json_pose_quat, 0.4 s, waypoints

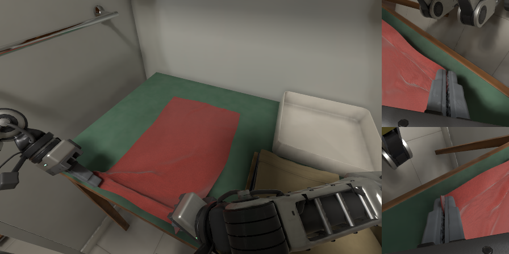R 219 61 823, 15 51 -84, 27 80 53, 2. L 269 296 824, -6 -62 -78, 4 78 -62, 2. Base. Head 11 46. Camera 119 16 1228, 68 14 -72, 20 -98 0
{"right": {"position": [0.219, 0.061, 0.823], "rotation": [0.034, 0.154, 0.948, 0.276], "gripper": 0.002}, "left": {"position": [0.269, 0.296, 0.824], "rotation": [0.021, -0.028, -0.944, 0.328], "gripper": 0.002}, "base": [0.000, 0.000, 0.000], "head": [0.200, 0.798]}

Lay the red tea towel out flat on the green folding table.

{"right": {"position": [0.209, 0.062, 0.806], "rotation": [0.034, 0.154, 0.947, 0.280], "gripper": 0.003}, "left": {"position": [0.261, 0.300, 0.806], "rotation": [0.026, -0.045, -0.942, 0.331], "gripper": 0.003}}
